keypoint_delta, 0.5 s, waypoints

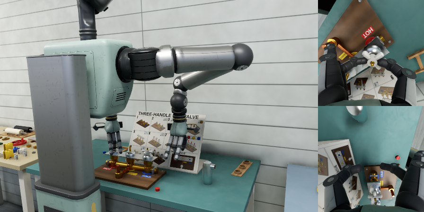R 82 408 1134, 0 100 1, -46 1 -89, 39, tips 0 -29 129, 23 100 131, 0 27 131, -23 103 129. L -250 429 1297, 1 100 -2, -30 3 95, 20, tips 0 22 129, 23 -87 141, 0 -15 131, -23 -86 142. Base. Camera 545, -1 17 99, 100 4 0

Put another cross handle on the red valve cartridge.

R499500500500500496504500504t500500500i500503497m500500500r500500500 L500499501494501519507500479t500510499i500492494m500487499r500491494 B500500500
